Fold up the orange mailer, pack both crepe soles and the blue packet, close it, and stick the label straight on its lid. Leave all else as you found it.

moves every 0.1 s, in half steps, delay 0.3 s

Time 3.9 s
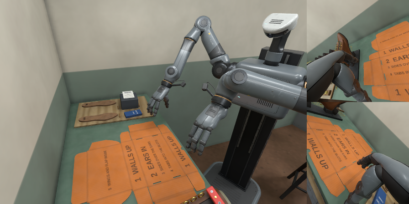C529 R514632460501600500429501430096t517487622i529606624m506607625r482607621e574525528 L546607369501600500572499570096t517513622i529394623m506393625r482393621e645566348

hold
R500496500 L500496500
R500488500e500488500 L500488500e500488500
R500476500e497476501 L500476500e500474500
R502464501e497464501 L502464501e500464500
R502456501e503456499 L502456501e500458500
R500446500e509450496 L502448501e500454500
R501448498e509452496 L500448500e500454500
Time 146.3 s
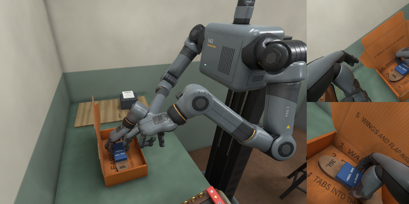C529 R464653399500600500406500466051t517513624i527580625m506580625r486543557e526597489 L496600356478597505595520524096t516513622i529395624m506393624r487460567e607604361

R500498500t500494500i501505500m500506500r500500501
R502492501t500490500i501510500m500510500r500499505
R508462502t500490500i501510500m500510500
R513430504r500499506
R515414505r500499505
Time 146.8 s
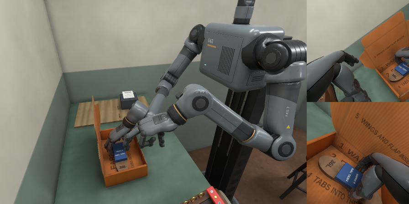C529 R464652399500600500406500466060t517508624i527585625m506585625r487542557e526597489 L496600356478597505595520524096t516513622i529395624m506393624r487460567e607604361

R513420504r500500504e487490512
R508452502r500500503
R502484501
hold
hold
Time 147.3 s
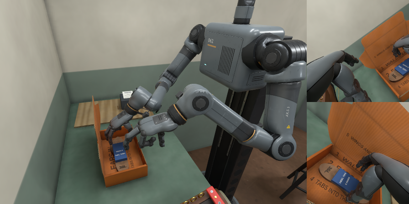C529 R467633401500600500406500466077t517500624i528593625m506593625r487540565e525596493 L496600356478597505595520524096t516513622i529395624m506393624r487460567e607604361

R527484513496500516500t500497500i500504500m500504500 L492524516503510513500t500497501i500503501m500503500
R549466527490500529500t500491499i501509500m500510500 L484548532506518523500t500492502i499508501m500509500
R549458531487500534500t500488498i501511499m500513500 L485556539506520528500t500488501i499511500m500513500
R537458525487500534500 L485558539505522530500t500489501i499510500m500513501
R528460521489500535500i500504499 L482560536508522529500t500489500m500512500
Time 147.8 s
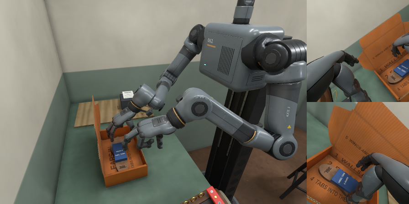C529 R470631402493600498406492466081t517498624i528596625m506595625r487540567e526596495 L494604358473596508595525520096t516511622i529397625m506395624r487460567e609604363

R524462519489500535500 L479564532508522529500t500489500i499506499m500512500
R522462518487500534500e520496546 L480566530506520528500t500489500i499509500m500512500
R522460518487498534500 L483570530506518523500t500489500i499510500m500512500
R521460520489498535500 L487572521504510515500t500490500i499511500m500512500
R516462517487500534500 L492570512502504505500t500490500i499511500m500505500
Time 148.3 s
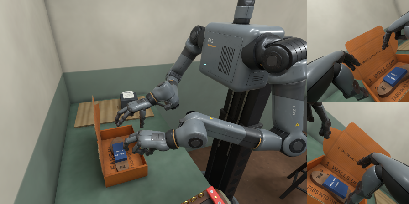C529 R478619409461591486414459469096t516488622i529605624m506607625r487540567e536599509 L489620368451585521587549504064t517494624i527411625m506414625r487460567e620603366

R508466511487500534500 L496556507t500492500i500505500m500505500
R498472504487500534500 L501538503t500498500i499506500
R488480496487500534500 L502520501t500497500
R479484492489500535500e479492498 L503506499t500496499i500505499m500503499r500500499
R472486488489500535500 Lt500498500i500501500m500501500r500500499
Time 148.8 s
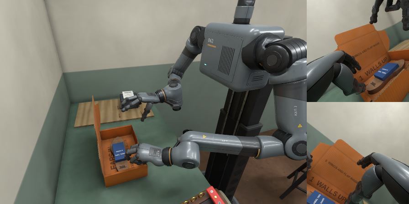C529 R481607412432570476434428477096t516487622i529605624m506607625r487540567e540597519 L486638373445579527582557499036t517479624i526426625m506427625r487460567e620601360

R468488484487500534500 L500500500r500500499
R465490480487498534500 Li500499500r500500501
R461490480488498532500 Lr500500501
R454488479489500530500
R446490478492500525500
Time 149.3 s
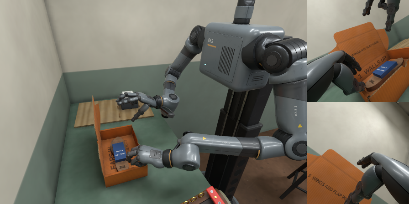C529 R474602409415544470459410485096t516487622i529605624m506607625r487540567e535596517 L487639373446579527582557499032t517478624i526429625m506429625r487460566e620601360

R440496477495500515500
R438502476
R439504478
R441504479500500500500
R441504479
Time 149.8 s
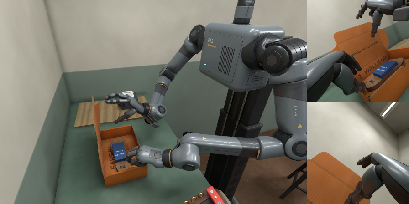C529 R457600402408521467480402493096t516487622i529605624m506607625r487540567e524593505 L486639373446579527582557499032t517478624i526429625m506429625r487460567e620601360

R445504481
R465502489500500500500
hold
hold
hold
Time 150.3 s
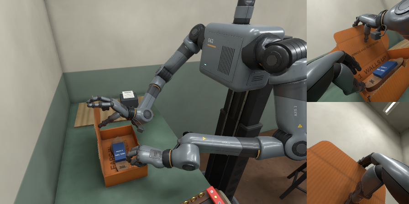C529 R443601397408521467480402493096t517487622i529605624m506607625r487540567e518591496 L486639373446579527582557499032t517478624i526429625m506429625r487460567e620601360

hold
hold
R500510500500498500500
R500520500499498502500
R496520500497500510500
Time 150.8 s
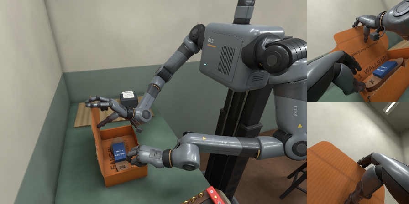C529 R443601397408521467480402493096t517487622i529605624m506607625r487540567e518591496 L487639373446579527582557499032t517478624i526429625m506429625r487460567e620601360

R492520498495500515500
R496524500
R504530502501500498500i500495502
R514538507506500487500t501499500i499493503
R524544510511500479500i499489505m500494501
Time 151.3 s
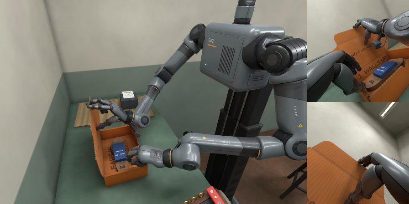C529 R443604397407513466488401496096t516488622i530610622m506608625r487540567e518590492 L487638373445579527582557499032t517478624i526429625m506429625r487460567e620601360

R528552512513500469500i498484507m500489502
R526558511516500463500i498478509m500483503
R520562510520500461500i497472512m500477505e527514536
R510566507521500459500i497467513m500472506
R501560503518500460500i497468511m500474505
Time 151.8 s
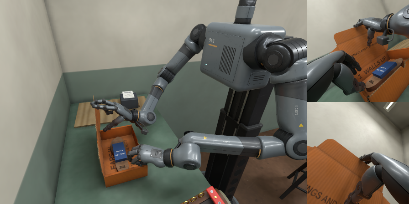C529 R450608399411530467471405491096t517487622i531624614m506624619r487540567e522593499 L488638373445579527582557499032t517478624i526429625m506429625r487460567e620601360

R501530503513500464500i498481505m500486502
R509518504509500478500i499488503m500493501
R504506504i499493502m500497501
R496492500497502510500i500498501m500500501
R486478497493502523500i500501500m500503501
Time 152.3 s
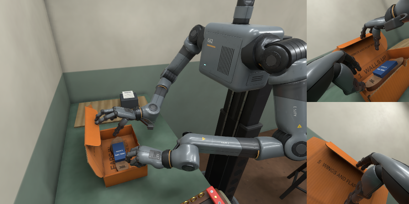C529 R453618400424558472446419480093t517487622i528595627m506597625r487540567e527596504 L486639373446579527582557499032t517478624i526429625m506429625r487460567e620601360

R484466496490500529500i500504499m500508499
R492454498491498527500i501506498m500510498
R522446509496500512500i501508498
R553442520501500494500i501510497m500505499
R561458522504500488500i501510497
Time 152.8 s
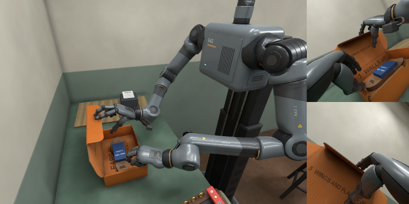C529 R451611400415543469459410485094t517487622i528595627m506600626r487540567e526595503 L486639373446579527582557499032t517478624i526429625m506429625r487460567e620601360

R555474519504500487500e527506531
R549484518504502487500e525506526
R546488516505502489500
R529494510504500493500
hold
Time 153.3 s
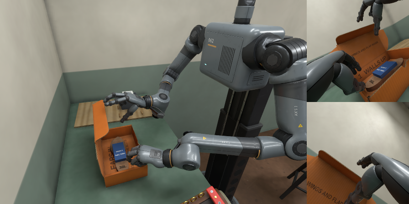C529 R466600405419550470453413483096t517487622i529605624m506607624r487540567e532596512 L487639373446579527582557499032t517478624i526429625m506429625r487460567e620601360

hold
R498500499
R500500504499500497500t500503501i500497501m500497500 L501498498t500502500i500498500m500498500
R506500532500496487500t500508502i499492501m500491500 L514478489503498495500t500503500i500497500m500497500
R513498563499492475500t500511502i499488501m500488500 L530458479504496487500
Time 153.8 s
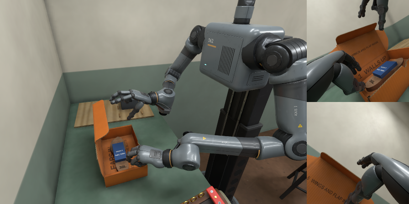C529 R469599407420553471450415482096t517487622i529606624m506607624r487540567e534597514 L487639373446579527582557499032t517478624i526429625m506429625r487460567e620601360

R518496576498490468500t500510501i499489500m500488500 L536448478504496484500
R518498576498488468500t500512500m500488500e520456586 L534448477504496484500
R515500572498488468500t500510500i499494499m500488500e515442586 L521452472504494482500
R512502571499490466500t500510499i499490499m500488500e515434581 L504456469506490483500
R508502569499492466500t500511500i499489500m500488500e513424576 L486456466506486483500
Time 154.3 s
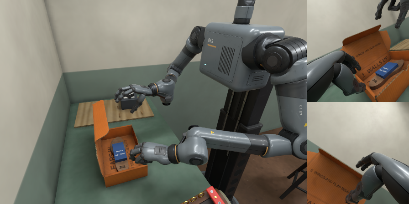C529 R472599420435567466435427479078t517499624i528592625m506594624r487540567e539593526 L493630369452583528587549503037t517480624i526426625m506426625r487460567e624600360

R500502567498494468500t500511500i499488500m500489500e507418566 L471460465506482483500
R478502556496502469500t500510500i500495500m500495500e494430544 L454464466507478486500
R454504542496510469500t500503500i500495500m500496500 L445470468507476486500
R429504525495518470500t500502500i500497500 L441474466507476486500
R416506512496522473500i500499500m500499500 L440474463507478486500
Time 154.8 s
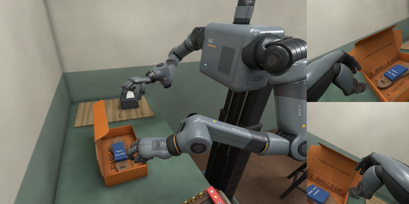C529 R475600438462583460418449474046t517515624i526578625m506576624r487540567e542573548 L491618359463589528593534517038t517480624i526426625m506426625r487460567e620601359

R412506505495524475500t500509499i500496499m500496499r500500498 L439472465507478486500
R411504507496526478500t500501500i500499500m500499500r500499500e445504466 L441472466505476485500
R413504508496526478500t500507499i500496500m500497500r500500499e447502462 L442474469505476485500
R413506508494524477500t500498500i500501500m500502500r500500501e449502459 L442476473506478487500
R414510502494524477500i500501500m500502500 L446486487505482489500
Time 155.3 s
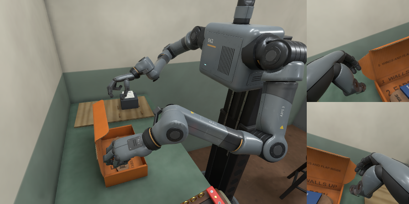C529 R453603444479589461403474494034t517522623i526573624m506572624r487540566e529567545 L473610349470592527589517541038t517480624i526426625m506426625r487460567e593602358

R421516492496522480500 L453500501504484491500
R447526467497514487500 L461516521
R478536446500506496500 L472526533499496497500
R495538448 L483530534
R500532460 L488526528
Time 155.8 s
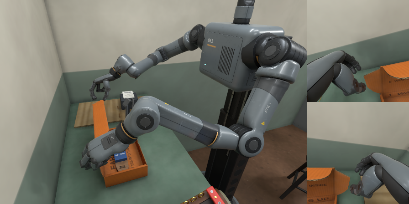C529 R432607441489591460401494514037t517521623i526574624m506574624r487540567e516570531 L459608347475593527583506556038t517480624i526426625m506426625r487460567e575597359

R500520478 L494518517
hold
hold
hold
hold
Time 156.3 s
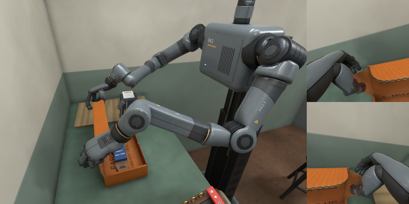C529 R431614432488591461401494515037t517520623i526574624m506574624r487540567e513576522 L456614353476593526583506556038t517480624i526426625m506426625r487460567e574597363

hold
hold
L500498500
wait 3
Rt500504500i500496500m500496500 Lt500493500i500505500m500505500
hold
Rt500504500i500496500m500496500 Li500505500m500505500
Rt500503500i500496500m500496500 Lt500495500i500505500m500505500
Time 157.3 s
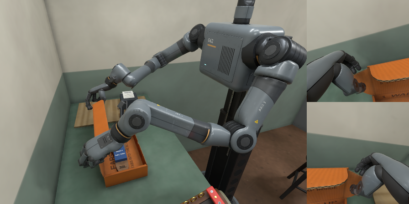C529 R431614432488591460401494515037t517520623i526574624m506574624r487540567e514576522 L456614353476593526583506556038t517480624i526426625m506426625r487460567e574597363

Rt499503500i500496500m500496500 Lt500495500i500505500m500505500
Ri500496500m500496500 Li500505500m500505500
Rt500503500i500496500m500496500 Lt500495500i500505500m500505500
Rt500503500i500496500m500496500 Lt500495500i500505500m500505500
Rt500503500i500496500m500496500 Lt500495500i499505500m500505500
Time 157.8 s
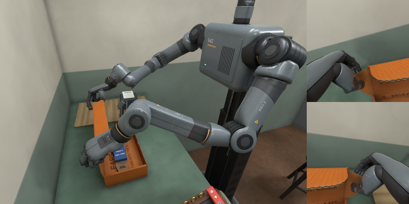C529 R431614432488591460401494515026t517525623i525568624m506568624r487540567e514576522 L456614353476593526583506556021t517472624i525434625m506434625r487460567e574597363

Rt500504500i500496500m500496500 Lt500495500i499505500m500506500
Rt500504500i500496500m500496500 Lt500500499i499506500m500506500
Rt500504500i500495500m500496500 Li499506500m500506500
Rt500504500i500495500m500496500 Li499506500m500506500
Rt500504500i500495500m500496500 Lt501492498i500503498m500503498r500500499
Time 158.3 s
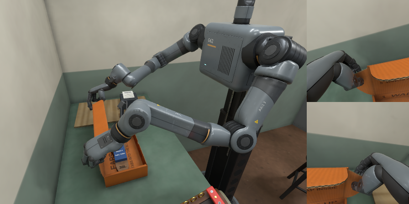C529 R431614432488591460401494515016t517529623i525562625m506562624r487540567e514576522 L456614353476593526583506556008t517466624i525441625m506441625r487460567e574597363

Rt500499500i500495500m500496500 Lt502481494i500506496m500506495r500500497
Ri500495500m500495500 Lt504471489i499510494m500510493
Rm500495500 Lt504472488i499511495m500513492r500500497
Rt501508499i500497499m500498499 Lt504475489m500514492r500500497
Rt502519494i499493496m500495496r500500497 Lr500500497
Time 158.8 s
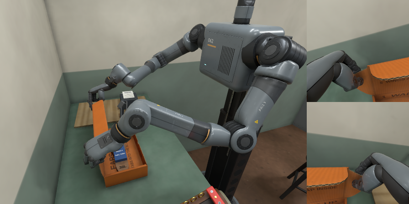C529 R431614432488591460401494515005t517534624i524555625m506556624r487540567e514576522 L456614353476593526583506556000t517464623i524448623m506446625r487460566e574597363

Rt503528489i499488494m500490493 Lr500500497
Rt503528488i499487494m500488493r500500497 Li499512494r500500497
Rt503526489r500500497
Rt504525489i499487494r500500497 Lr500499497
Rr500500497
